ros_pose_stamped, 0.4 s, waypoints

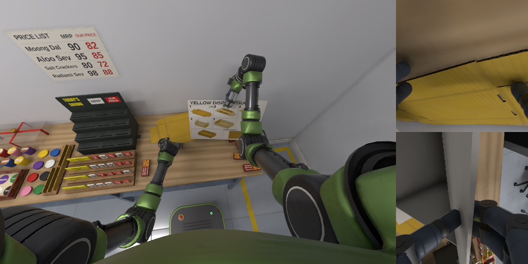R 618 -227 314, -34 38 -86, -92 8 39, 0, tips 0 -8 144, 12 7 146, -12 6 146. L 576 103 20, 47 -27 -84, 43 90 -5, 104, tips 0 61 145, 12 -60 147, -12 -60 147. Base. Camera 102 -9 903, 52 -6 -85, -12 -99 0
right_pose: {position: {x: 0.6180, y: -0.2275, z: 0.3141}, orientation: {x: 0.624, y: -0.736, z: -0.261, w: 0.007}}
right_gripper: {position: 0.0000}
right_thumb: {thumb_x: 0.0000, thumb_y: -0.0076, thumb_z: 0.1440}
right_index: {index_x: 0.0115, index_y: 0.0068, index_z: 0.1458}
right_middle: {middle_x: -0.0115, middle_y: 0.0062, middle_z: 0.1461}
left_pose: {position: {x: 0.5760, y: 0.1027, z: 0.0204}, orientation: {x: 0.206, y: 0.936, z: -0.087, w: 0.271}}
left_gripper: {position: 0.1039}
left_thumb: {thumb_x: 0.0000, thumb_y: 0.0608, thumb_z: 0.1454}
left_index: {index_x: 0.0115, index_y: -0.0602, index_z: 0.1465}
left_middle: {middle_x: -0.0115, middle_y: -0.0602, middle_z: 0.1465}
base: {forward: 0.0000, left: 0.0000, turn_left: 0.000}

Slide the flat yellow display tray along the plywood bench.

right_pose: {position: {x: 0.6188, y: -0.2283, z: 0.3143}, orientation: {x: 0.624, y: -0.737, z: -0.260, w: 0.008}}
right_thumb: {thumb_x: 0.0000, thumb_y: 0.0106, thumb_z: 0.1348}
right_index: {index_x: 0.0115, index_y: -0.0100, index_z: 0.1368}
right_middle: {middle_x: -0.0115, middle_y: -0.0115, middle_z: 0.1372}
left_pose: {position: {x: 0.5740, y: 0.1033, z: 0.0296}, orientation: {x: 0.199, y: 0.939, z: -0.088, w: 0.268}}
left_gripper: {position: 0.1137}
left_thumb: {thumb_x: 0.0000, thumb_y: 0.0679, thumb_z: 0.1464}
left_index: {index_x: 0.0115, index_y: -0.0682, index_z: 0.1465}
left_middle: {middle_x: -0.0115, middle_y: -0.0682, middle_z: 0.1465}
base: {forward: 0.0000, left: 0.0006, turn_left: 0.000}
